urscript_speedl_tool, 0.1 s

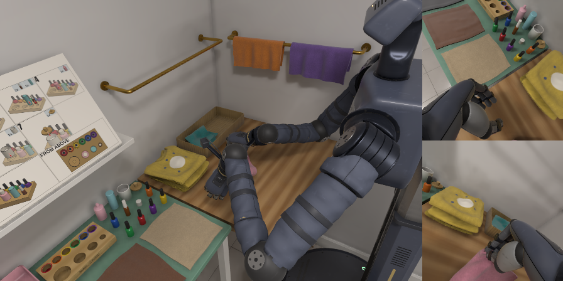R 22 748 948, -24 96 17, -69 -29 67, 0, tips 14 41 122, 22 48 125, 5 47 125, -13 47 122, -28 49 109. L -39 726 773, 6 68 73, 62 -60 51, 32, tips 15 -23 124, 21 -70 125, 4 -70 125, -13 -70 122, -28 -73 109. Base. Camera 858, -5 58 82, 100 8 0

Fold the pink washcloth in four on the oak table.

speedl(in_tool([-0.009, -0.005, -0.038, -0.15, -0.01, -0.01]), a=5) # right
rq_move(254) # right
set_thumb([0.000, 0.000, 0.000]) # right
set_index([0.000, 0.000, 0.000]) # right
set_middle([0.000, 0.000, 0.000]) # right
set_ring([0.000, 0.000, 0.000]) # right
set_little([0.000, 0.000, 0.000]) # right
speedl(in_tool([0.000, 0.000, 0.000, 0.00, 0.00, 0.00]), a=5) # left
rq_move(169) # left
set_thumb([0.000, 0.000, 0.000]) # left
set_index([0.000, 0.000, 0.000]) # left
set_middle([0.000, 0.000, 0.000]) # left
set_ring([0.000, 0.000, 0.000]) # left
set_little([0.000, 0.000, 0.000]) # left
set_base([0.000, 0.000, 0.00])
